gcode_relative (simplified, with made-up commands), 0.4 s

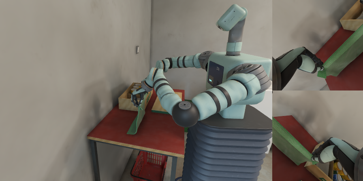R 457 -150 192, 1 0 -100, 98 -20 1, 0, tips 13 30 105, 18 43 106, 4 44 106. L 498 59 191, 0 0 -100, -98 20 0, 0, tips 12 -30 105, 18 -42 106, 4 -41 105. Base. Camera 441 850 564, 8 -94 -34, -100 -8 0

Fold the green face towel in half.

T1 G91 G1 X-53.0 Y10.9 Z-41.4 A0.0 B0.0 C0.0 S0.0
T2 G91 G1 X-53.5 Y11.7 Z-41.5
